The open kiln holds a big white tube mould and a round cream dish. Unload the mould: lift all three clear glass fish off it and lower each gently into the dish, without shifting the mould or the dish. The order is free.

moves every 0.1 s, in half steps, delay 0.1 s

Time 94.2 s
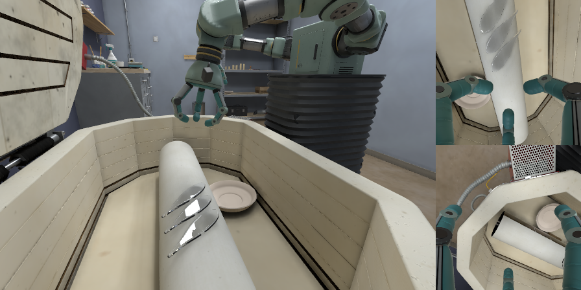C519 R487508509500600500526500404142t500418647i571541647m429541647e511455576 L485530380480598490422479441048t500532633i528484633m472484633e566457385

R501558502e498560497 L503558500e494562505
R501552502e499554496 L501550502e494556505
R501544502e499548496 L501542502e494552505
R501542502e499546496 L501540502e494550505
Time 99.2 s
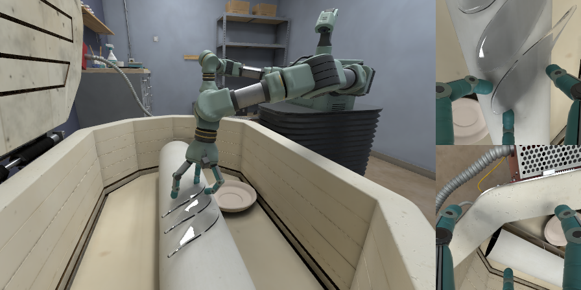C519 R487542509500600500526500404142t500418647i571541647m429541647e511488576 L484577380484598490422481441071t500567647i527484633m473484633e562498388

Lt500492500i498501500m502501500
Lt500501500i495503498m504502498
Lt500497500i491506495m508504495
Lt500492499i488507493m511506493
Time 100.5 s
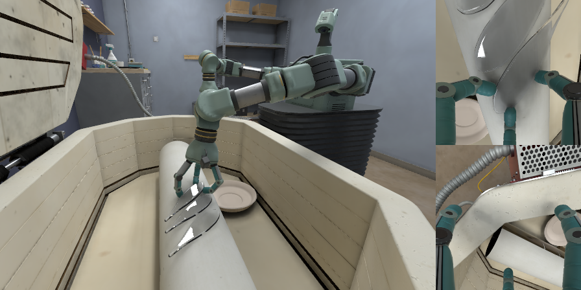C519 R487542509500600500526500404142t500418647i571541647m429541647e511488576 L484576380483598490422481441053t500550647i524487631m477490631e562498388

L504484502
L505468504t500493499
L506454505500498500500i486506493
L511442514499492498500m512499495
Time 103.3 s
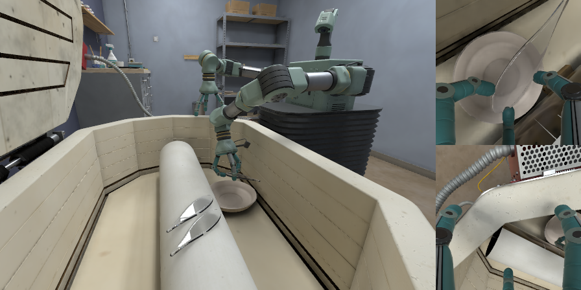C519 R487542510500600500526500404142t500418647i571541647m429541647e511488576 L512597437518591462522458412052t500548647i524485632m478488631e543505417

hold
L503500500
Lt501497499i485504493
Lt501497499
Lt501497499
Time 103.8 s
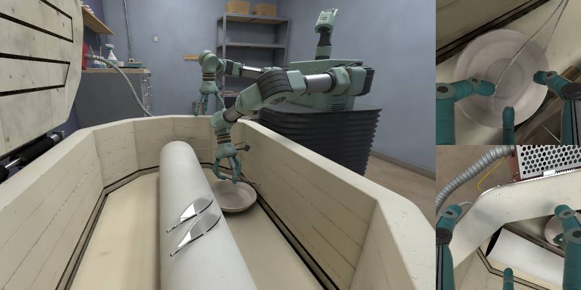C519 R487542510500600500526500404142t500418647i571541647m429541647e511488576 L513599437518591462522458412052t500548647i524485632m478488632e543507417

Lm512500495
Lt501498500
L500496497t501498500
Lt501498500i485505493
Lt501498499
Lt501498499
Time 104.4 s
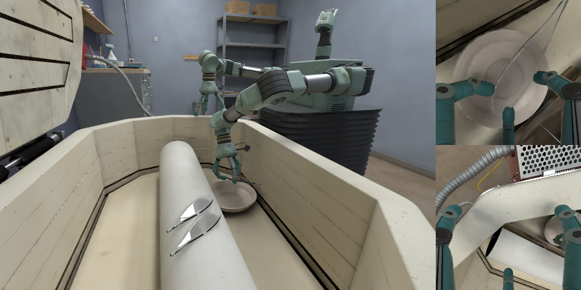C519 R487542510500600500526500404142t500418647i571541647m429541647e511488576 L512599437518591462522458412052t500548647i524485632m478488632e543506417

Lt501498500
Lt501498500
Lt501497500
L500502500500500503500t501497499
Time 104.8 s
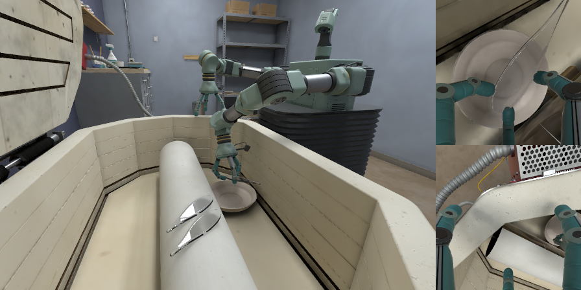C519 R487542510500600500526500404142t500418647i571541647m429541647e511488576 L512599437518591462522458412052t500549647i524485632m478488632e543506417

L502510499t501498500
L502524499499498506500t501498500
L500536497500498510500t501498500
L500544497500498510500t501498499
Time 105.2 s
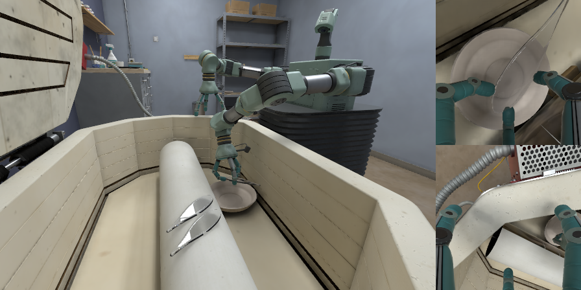C519 R487542510500600500526500404142t500418647i571541647m429541647e511488576 L512601437516591461524459412052t500549647i524485632m478488632e543509417

L502546499500500510500t501498499
L500542500t501498500i484504493
L502538499t501498500
L502532499500500503500t501498500
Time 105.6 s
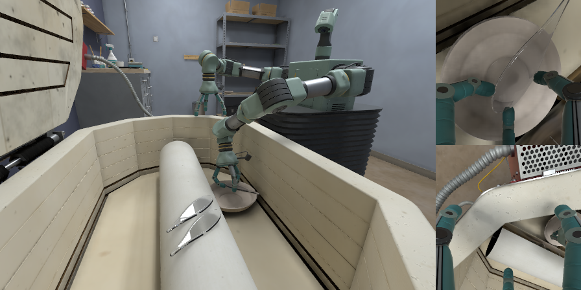C519 R487542510500600500526500404142t500418647i571541647m429541647e511488576 L512609436511592461526460412052t500549646i524485632m478488632e544515417

L502528499t501498499
L500520500t501498500i484505492
L501514502t501498500
L500508500t501498500
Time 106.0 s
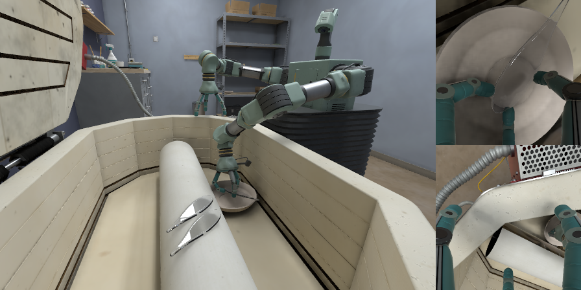C519 R487542510500600500526500404142t500418647i571541647m429541647e511488576 L512615436511592461526460412052t500548646i523484632m478488632e544518418

Lt501498499
L502500499t501498500i485506493
Lt501498500
Lt501498500
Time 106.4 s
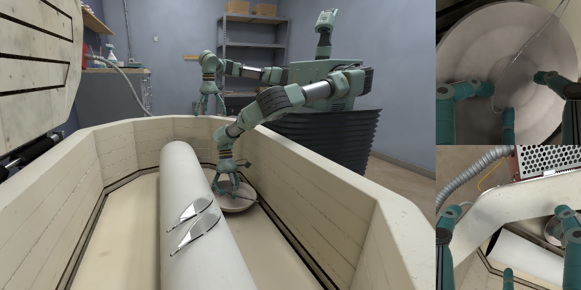C519 R487542510500600500526500404142t500418647i571541647m429541647e511488576 L512616436511592461526460412052t500548646i523484632m478488632e544519418

Lt501497500
Lt501500500i488504495m510499496
Lt501503500i491503496m506499497
Lt501505501i494502498m504498499
Lt500506500i496502498m503498499
Lt500505500i497502499m502498500
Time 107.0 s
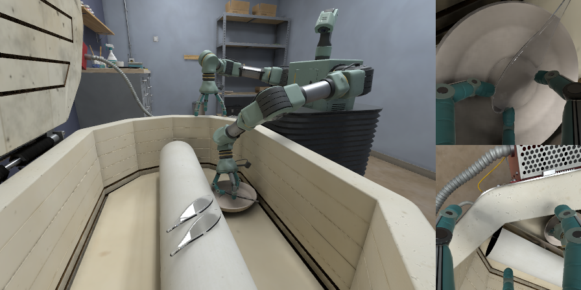C519 R487542510500600500526500404142t500418647i571541647m429541647e511488576 L512616436511592461526460412055t500552647i523484632m477487632e544519418

Lt500504499i498502499m501499499
Lt500502500i499502499m500500499
Lt500502500
hold
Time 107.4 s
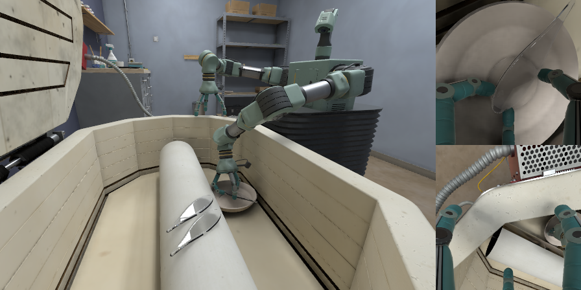C519 R487542510500600500526500404142t500418647i571541647m429541647e511488576 L512616436511592461526460412059t500557647i524485632m476487632e544519418

Li499501500m501500500
Lt500501500
Lm500499500
Li499501500
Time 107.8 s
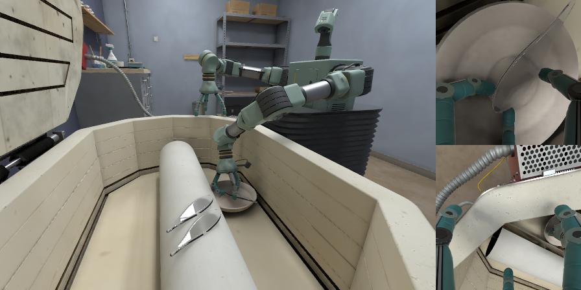C519 R487542510500600500526500404142t500418647i571541647m429541647e511488576 L512616436511592461526460412061t500558647i525486633m475487632e544519418

Li501500500m499500500
Li502499501m499499501
hold
Lm499499501
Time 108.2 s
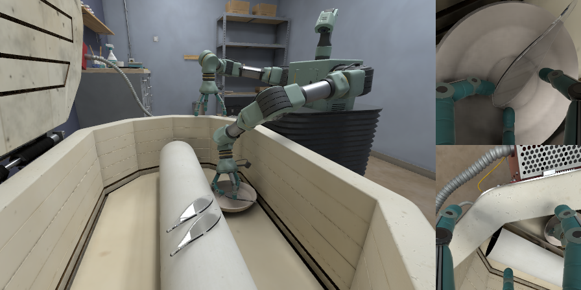C519 R487542510500600500526500404142t500418647i571541647m429541647e511488576 L512616436511592461526460412063t500558647i526485633m474486633e544519418

Li501499501m499499501
Li499500500m501500500
Li499500500m501500500
Li499501500m501500500
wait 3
L503492500i499500500
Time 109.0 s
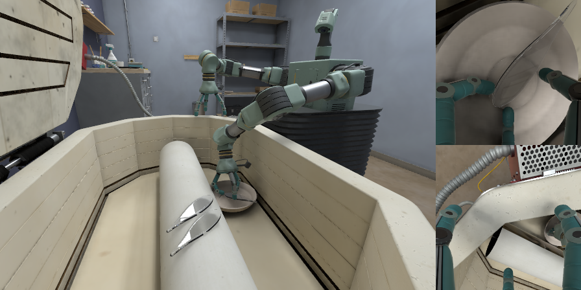C519 R487542510500600500526500404142t500418647i571541647m429541647e511488576 L512616436511592461526460412062t500558647i526485634m475485633e544519418

L503484500
L506472501
L508464501
L508464501i500501500
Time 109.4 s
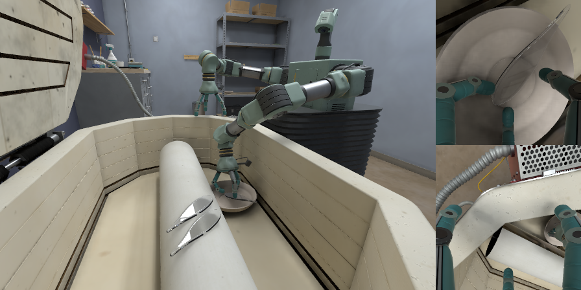C519 R487542510500600500526500404142t500418647i571541647m429541647e511488576 L512612436511592461526460412062t500558647i525485634m475485633e544516417

L508468501e498474497
L506478501
Li499500500
hold
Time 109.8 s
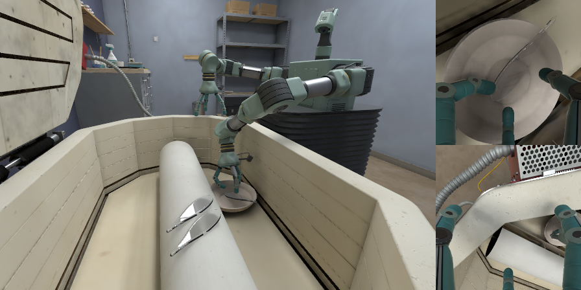C519 R487542510500600500526500404142t500418647i571541647m429541647e511488576 L513608436511592461526460412062t500558647i525486634m475485633e544513416

hold
L503482500t500492500i513492511m488493511
L503464500t500493500i521488513m481489513
L503438500
L506416501m489494504
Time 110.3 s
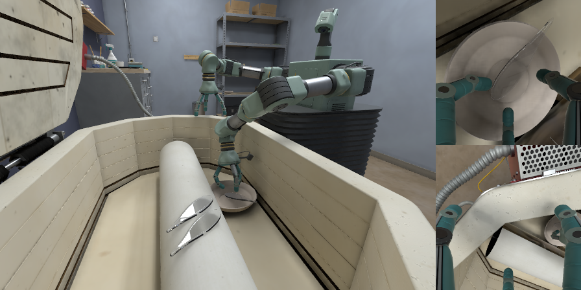C519 R487542510500600500526500404142t500418647i571541647m429541647e511488576 L514605437511592461526460412078t500552647i538478645m462478644e544509415

L506400501
L506394501t500501500
L506402501
L504416499
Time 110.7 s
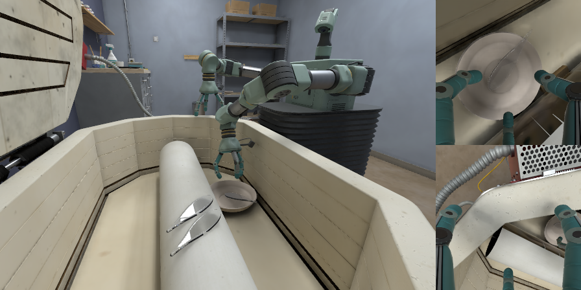C519 R487542510500600500526500404142t500418647i571541647m429541647e511488576 L514591437510592461526460412088t500552647i545474647m455474646e545499413

L504436499
L503454500
L503472500
hold
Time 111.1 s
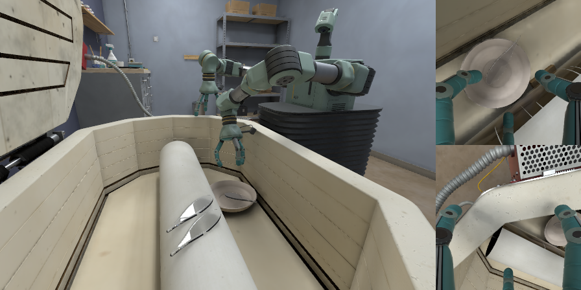C519 R487542510500600500526500404142t500418647i571541647m429541647e511488576 L515578437511592461526460412089t500552647i545474647m455474646e546490411

hold
hold
L498490491503504500500t500496500i496502500m504502500
L495480479504510499500t500488496i490506495m511506496
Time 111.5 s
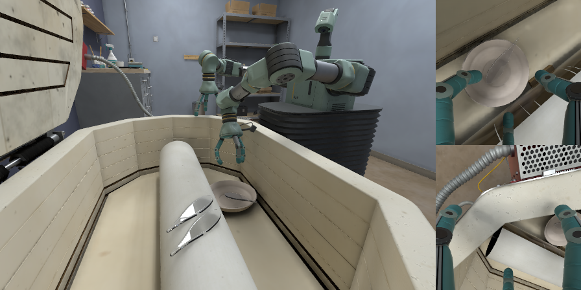C519 R487542510500600500526500404142t500418647i571541647m429541647e511488576 L515577437511592461526460412088t500552647i544474647m455474646e547489411

L487466460508520497500t500488495
L483458440509528496500t500489492i490506491m511506491
L478456424512538496500t500492492m505503494
L474460412513542498500i496503494m504503494
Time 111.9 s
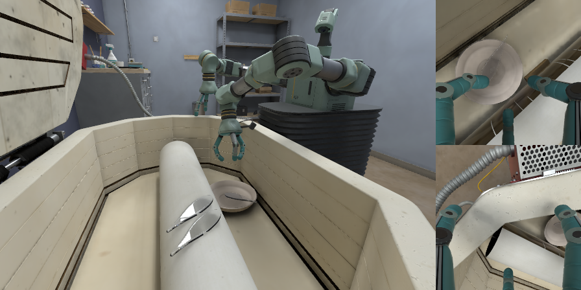C519 R487542510500600500526500404142t500418647i571541647m429541647e511488576 L512572430508593464514464408060t500538640i533481640m467481640e550486406

L472468409513546498500i496502494m504503494
L471474407510546497500i497502496
L471478407510548497500t500500499
L471480407510548500500t500499498
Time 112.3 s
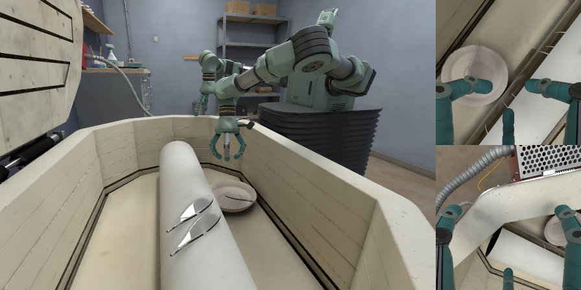C519 R487542510500600500526500404142t500418647i571541647m429541647e511488576 L507567414501596470488471405050t500534636i528484633m472484633e558482395

L471484407510548500500t500498498i499501499m501500499
L471486407508548501500t500498501i495502498m504502498
L471488407508548501500t500500501i500500499m500499500
L471488407507548502500t500499499i501499500
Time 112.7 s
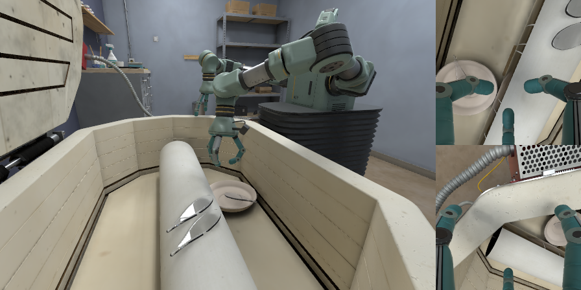C519 R487542510500600500526500404142t500418647i571541647m429541647e511488576 L501565396493597478458477412045t500533635i526485632m474485632e567483385

L471488407505548504500i502499501m498499501
L472488409504548505500t500499498
L473488410504546505500
L474488415504544505500
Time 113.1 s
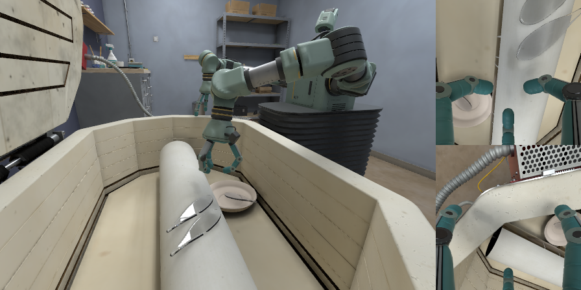C519 R487542509500600500526500404142t500418647i571541647m429541647e511488576 L495563381486598485436479426048t500532633i528484633m473484633e571486381

L478490424502540506500
L481490437501534504500
L485492454501526504500
L489492466500520503500
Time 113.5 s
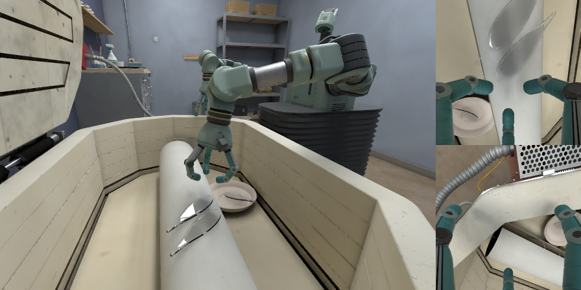C519 R487542509500600500526500404142t500418647i571541647m429541647e511488576 L491562369481598490422479441048t500532633i528484633m473484633e572489380

hold
hold
L500496500
hold
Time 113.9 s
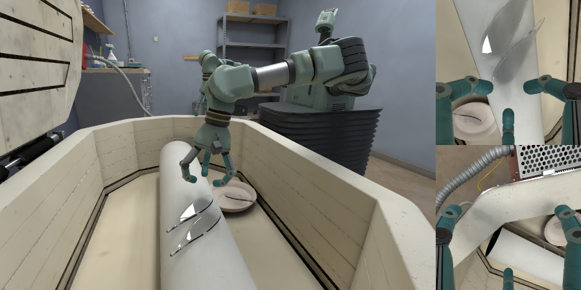C519 R487542509500600500526500404142t500418647i571541647m429541647e511488576 L490562366480597490420478445048t500532633i528484633m473484633e572490380

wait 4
L502496503
L501496504
hold
hold
Lt500520507
hold
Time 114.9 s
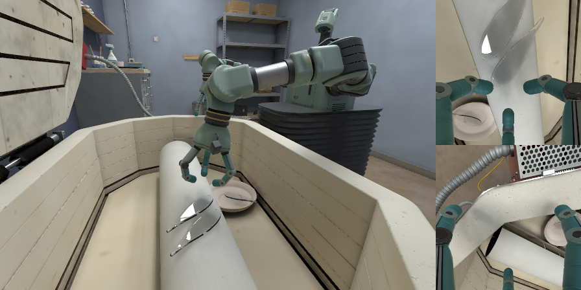C519 R487542509500600500526500404142t500418647i571541647m429541647e511488576 L490562366480597490420478445048t500532633i528484633m473484633e571490380

Lt500519507
Lt500510504
Lt500506503
Lt500505502
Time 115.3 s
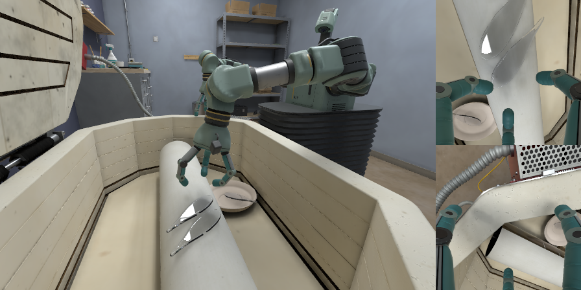C519 R487542509500600500526500404142t500418647i571541647m429541647e511488576 L490562367480597490420478445064t500557643i528484633m473484633e571490380

Lt500506502
Lt500507503
Lt500507503
Lt500506502
Lt500504501
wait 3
L504508502500500503500
L507520502
L508538501498500504500
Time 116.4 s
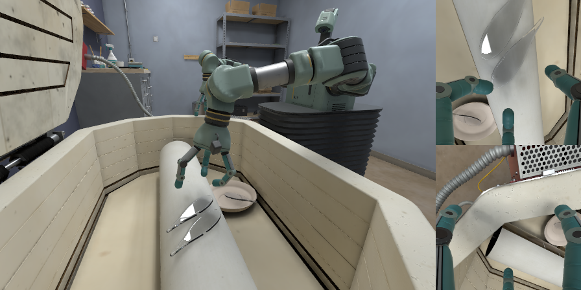C519 R487542509500600500526500404142t500418647i571541647m429541647e511488576 L490563367479597490420477445071t500568647i528484633m473484633e572491379

L508548501498500504500
L507552500
L504546499500500503500
L500538497500500503500
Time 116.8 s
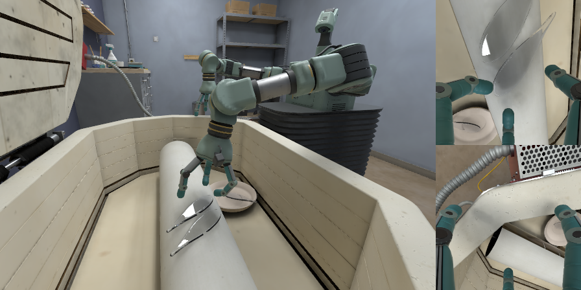C519 R487542509500600500526500404142t500418647i571541647m429541647e511488576 L491570366477597490420475445071t500567647i528484633m473484633e573494378

L498528494
L497516492
L495506494
L496500495
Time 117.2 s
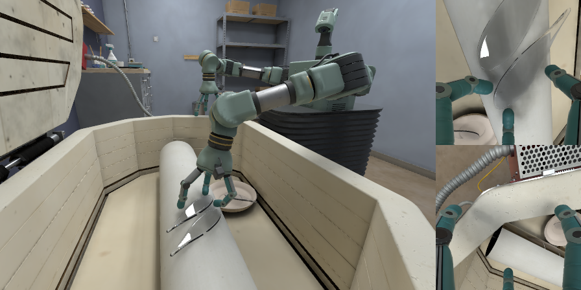C519 R487542509500600500526500404142t500418647i571541647m429541647e511488576 L491576365476597490420475445071t500567647i528484633m473484633e572498379

hold
hold
hold
Lt500491500i496502500m504502500
Lt500484500
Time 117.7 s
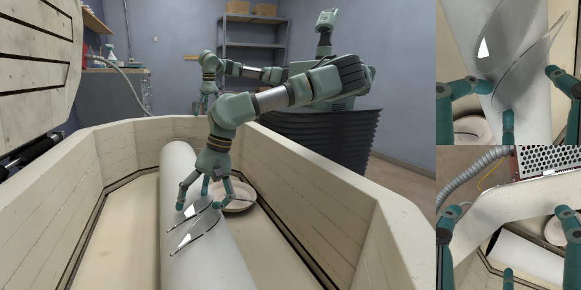C519 R487542509500600500526500404142t500418647i571541647m429541647e511488576 L490577365476597490420475445070t500566647i527484633m473484633e572499379

Lt500485500i496503500m504503500
Lt500489500i500501500m500501500
Lt500502500i497502498m503501498
Lt500499500i492504496m508503496
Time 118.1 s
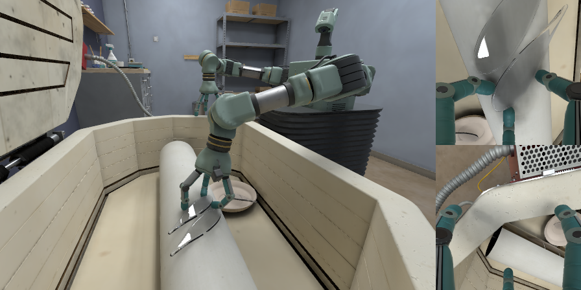C519 R487542509500600500526500404142t500418647i571541647m429541647e511488576 L490576365476597489420474445057t500552647i525485633m475487633e572499379

Lt500494500i488507494m512505494
Lt500491500m510505495
hold
Lt500495499i489504495m509501496
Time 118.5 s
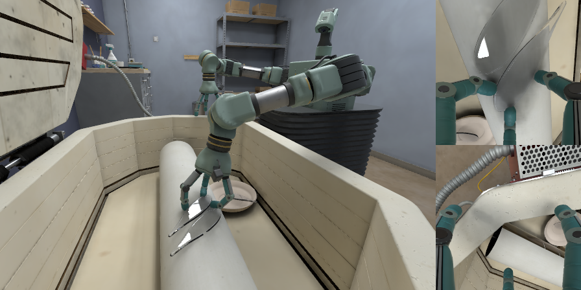C519 R487542509500600500526500404142t500418647i571541647m429541647e511488576 L490576365476597489420474445052t500550647i524488632m477491631e572499379

hold
hold
hold
Lm510499497
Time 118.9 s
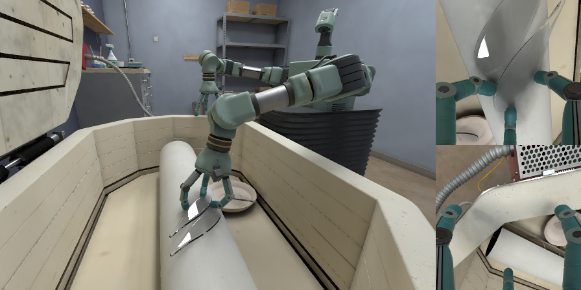C519 R487542509500600500526500404142t500418647i571541647m429541647e511488576 L490577364476597489420474445051t500549647i524487632m477491631e572499379

hold
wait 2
Lm510499496
L502492503t500494500i487505493m512500495
L502486503
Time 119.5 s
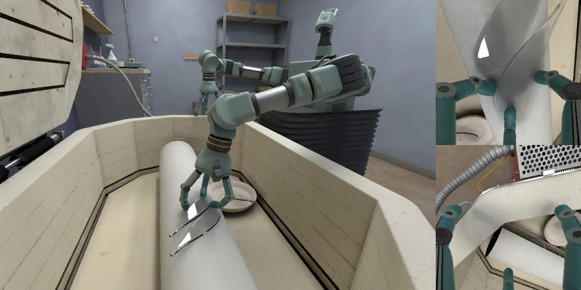C519 R487542509500600500526500404142t500418647i571541647m429541647e511488576 L490577365476597490420475445051t500549646i524487632m478490631e572499379

L504474502
L505460504i486506493
L508446511500498500500m513499495
L512434526499494498500
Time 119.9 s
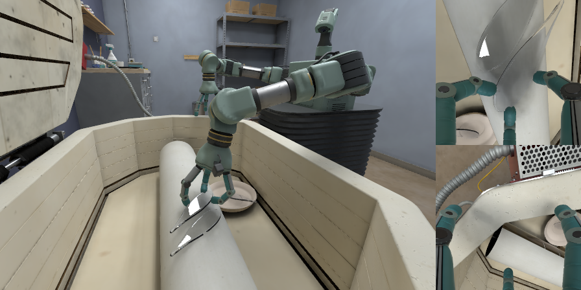C519 R487542509500600500526500404142t500418647i571541647m429541647e511488576 L491571365476597489421474445050t500548647i524487632m478490631e573495378

L520438550498486497500e502450503
L528456579495476494500i487505493e500448510
L536480603494468492500e490454517
L538498619494464492500
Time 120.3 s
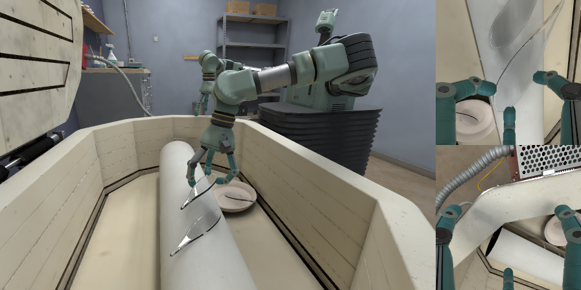C519 R487542509500600500526500404142t500418647i571541647m429541647e511488576 L495564376480597485427475436050t500548647i524487632m479489631e574486379

L540508627494460492500i486506493m512499495
L541512629492458493500
L542514631491458494500t500496499
L542516631491460494500i486505493
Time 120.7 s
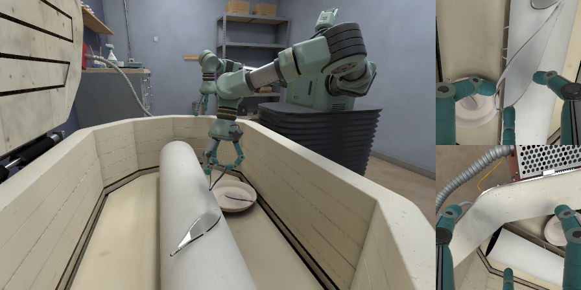C519 R487542509500600500526500404142t500418647i571541647m429541647e511488576 L502566398489597477443475422050t500548647i524487632m479489631e568482385

L541524629489460496500m512499495
L541534626489460496500
L538548619488462497500
L537566610489466498500
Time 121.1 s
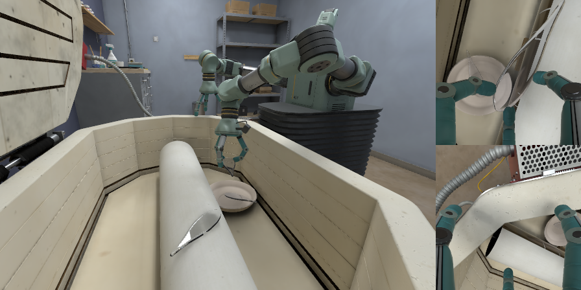C519 R487542510500600500526500404142t500418647i571541647m429541647e511488576 L509571419498595469462470412051t500548647i524487632m479489631e557483396

L531582596490470497500t500497500m512498495
L527592577492476499500e445568571
L520592557494482499500
L515582541496488501500
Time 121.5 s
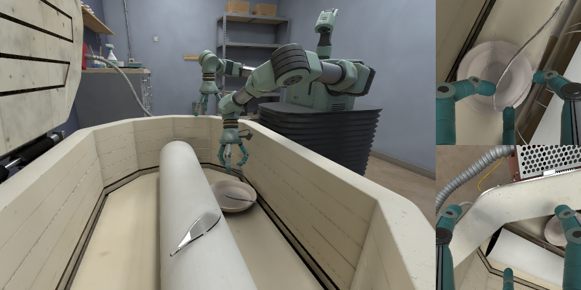C519 R487542510500600500526500404142t500418647i571541647m429541647e511488576 L513587433504593464475466409051t500548647i524487632m479489631e548494408

L510568527497492500500
L506548518498494501500
L506530511
L504514505
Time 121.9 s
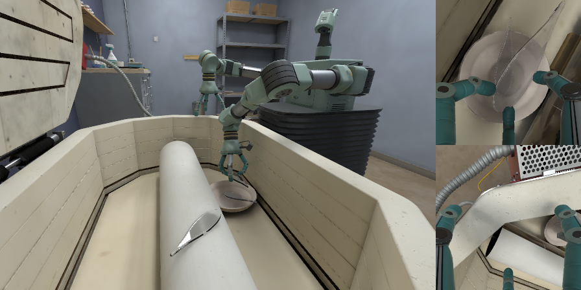C519 R487542510500600500526500404142t500418647i571541647m429541647e511488576 L515596437505593462479464409051t500548647i524487632m479489631e545501412

Li485505493
hold
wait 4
L500498497
hold
